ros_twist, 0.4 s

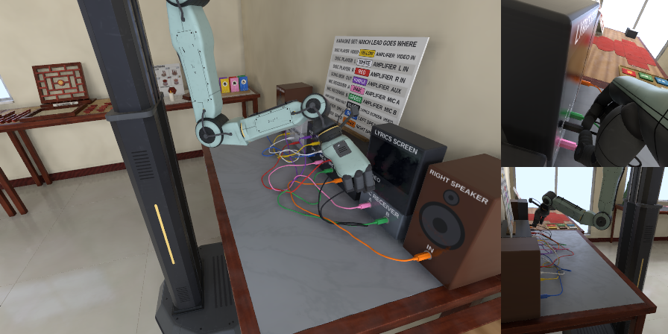R 484 -293 898, 36 -1 -93, -4 -100 0, 0, tips 21 45 128, 25 64 130, 8 54 76, -13 52 68. Base. Camera 99 -817 1310, 12 87 -49, 98 -17 -6

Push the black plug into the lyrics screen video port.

twist: {linear: {x: 0.000, y: 0.000, z: 0.000}, angular: {x: 0.00, y: 0.00, z: 0.00}}
gripper: {position: 0.014}
thumb: {thumb_x: -0.006, thumb_y: -0.083, thumb_z: 0.027}
index: {index_x: -0.015, index_y: 0.090, index_z: 0.028}
middle: {middle_x: 0.000, middle_y: -0.002, middle_z: 0.025}
ring: {ring_x: 0.000, ring_y: -0.004, ring_z: 0.023}
cmd_vel: {linear: {x: 0.000, y: 0.000}, angular: {z: 0.000}}
